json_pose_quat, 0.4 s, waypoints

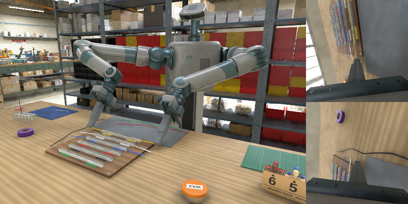R 455 -589 22, 51 -39 -77, -60 47 -64, 0. L 666 -321 22, 60 -48 -64, -51 40 -76, 0. Camera 1369 -421 350, -96 11 -25, 12 99 -1
{"right": {"position": [0.455, -0.589, 0.022], "rotation": [0.150, -0.412, 0.845, -0.307], "gripper": 0.000}, "left": {"position": [0.666, -0.321, 0.022], "rotation": [0.181, -0.394, 0.817, -0.381], "gripper": 0.000}}

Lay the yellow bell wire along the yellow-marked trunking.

{"right": {"position": [0.455, -0.590, 0.016], "rotation": [0.148, -0.411, 0.845, -0.308], "gripper": 0.001}, "left": {"position": [0.668, -0.320, 0.016], "rotation": [0.185, -0.395, 0.816, -0.379]}}
